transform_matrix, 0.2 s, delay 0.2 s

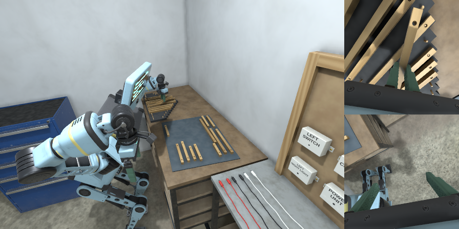R 272 -418 284, 0 0 -100, 0 -100 0, 110. L 351 583 73, 1 0 -100, 66 -75 1, 14. Base. Camera 429 -890 759, -1 87 -50, 100 -4 -8
right matrix: 1.000 -0.001 0.003 0.272 -0.001 -1.000 0.002 -0.418 0.003 -0.002 -1.000 0.284; gripper: 0.110
left matrix: 0.749 0.662 0.009 0.351 0.662 -0.749 0.000 0.583 0.007 0.006 -1.000 0.073; gripper: 0.014
base: 0.000 0.000 0.000

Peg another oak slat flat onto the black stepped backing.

left matrix: 0.871 0.491 0.005 0.298 0.491 -0.871 0.001 0.667 0.005 0.001 -1.000 0.072; gripper: 0.000
